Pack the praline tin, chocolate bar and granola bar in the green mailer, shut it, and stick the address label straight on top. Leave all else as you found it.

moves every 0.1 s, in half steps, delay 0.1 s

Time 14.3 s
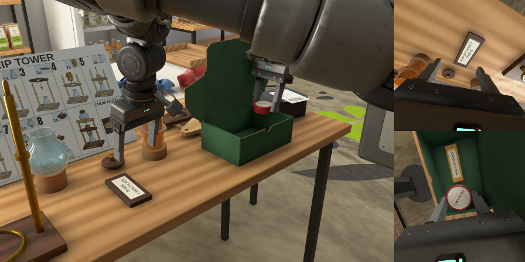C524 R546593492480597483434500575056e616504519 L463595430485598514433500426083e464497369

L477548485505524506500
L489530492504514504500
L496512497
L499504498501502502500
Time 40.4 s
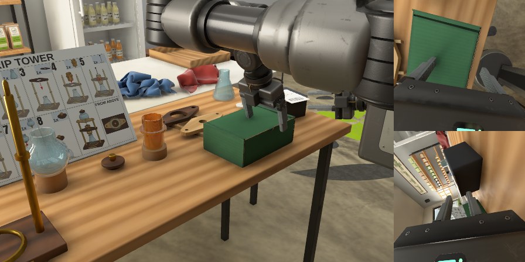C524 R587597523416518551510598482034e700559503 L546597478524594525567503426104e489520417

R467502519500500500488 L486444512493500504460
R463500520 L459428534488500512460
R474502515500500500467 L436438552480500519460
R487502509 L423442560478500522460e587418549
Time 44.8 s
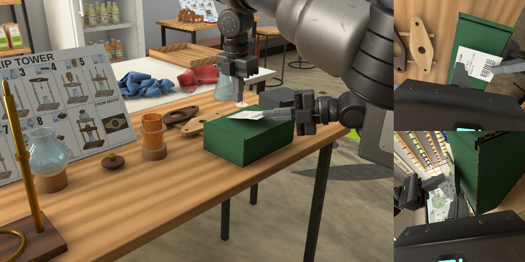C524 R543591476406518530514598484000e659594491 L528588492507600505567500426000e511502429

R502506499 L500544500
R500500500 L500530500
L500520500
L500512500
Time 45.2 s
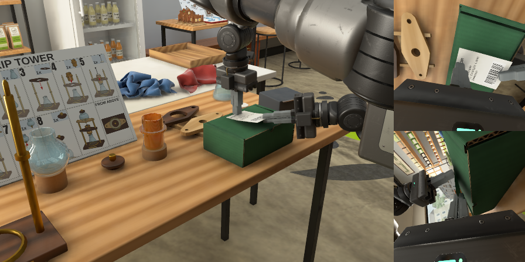C524 R543593476406518529514598484000e659594491 L527596492507600505567500426000e511508430

hold
L500504500
hold
hold
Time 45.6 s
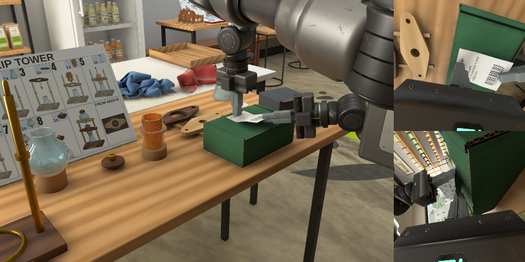C524 R543593476406518530514598484000e659594491 L528597492507600506567500426000e511509430

R502494499500500500513
R505490497
R529488486 L500504500
R555492475
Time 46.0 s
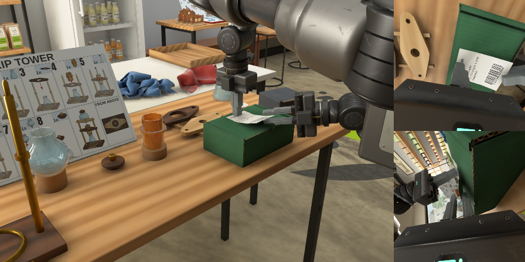C524 R544591475406518530514598484013e659594491 L528597492507600506567500426000e511509430

R568496471e557512470
R563500473e553510472
R540514482
R521532492500500500500
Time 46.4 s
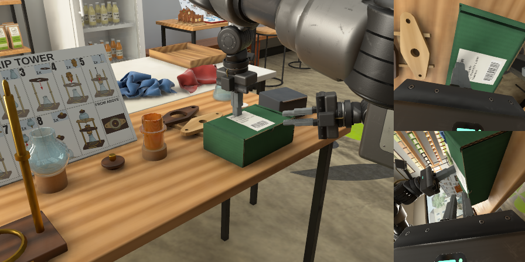C524 R556591470406518529514598484013e669596485 L528597492506600506567500426000e511509431

R502548504
R493556512
R486544520
R484524521 L502504499
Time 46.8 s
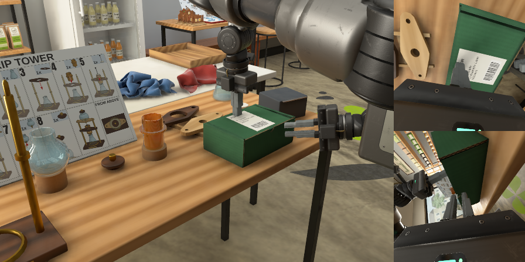C524 R556600471406518529514598484013e673596485 L528597492506600506567500426000e511509431

R487508515 L509504491
L517504480
R498500501 L524506472
L526506472
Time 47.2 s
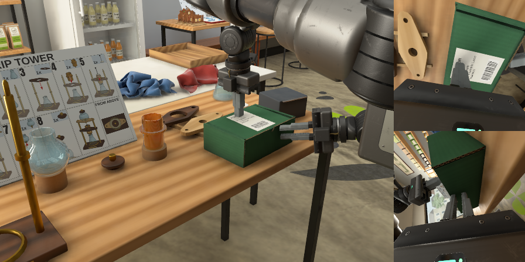C524 R555602473406518529514598484013e672594487 L529597490506600506567501426000e509509430

L526506472
L526506472
L526506472
L526506472e490496494
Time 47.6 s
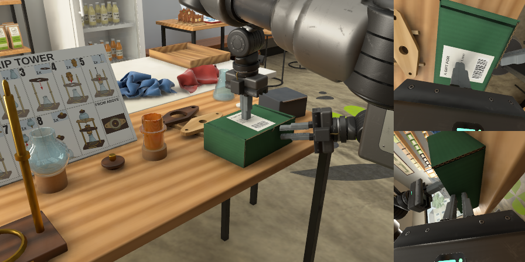C524 R555602473406518529514598484013e672594487 L534597485506600507567501426000e506508428

L525506470
L526506472
L526506472
L526506472
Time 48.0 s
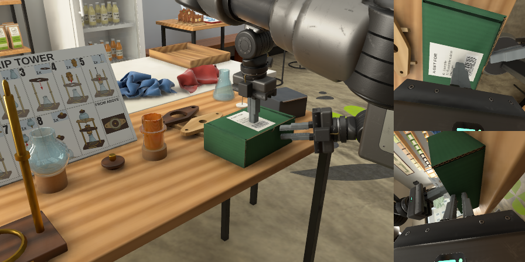C524 R555602473406518529514598484013e672594487 L538597480506600507567501426000e504507427

L526506472
L524504472
L517496480
L507488492
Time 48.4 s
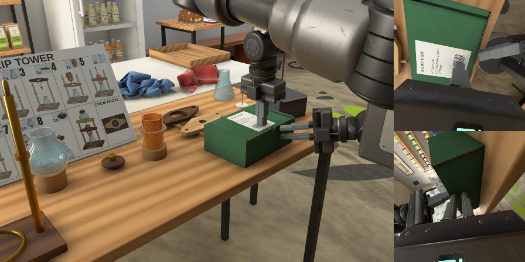C524 R555602473406518529514598484013e672594487 L543597475506600506567501426000e503508426

L500486500
hold
hold
hold
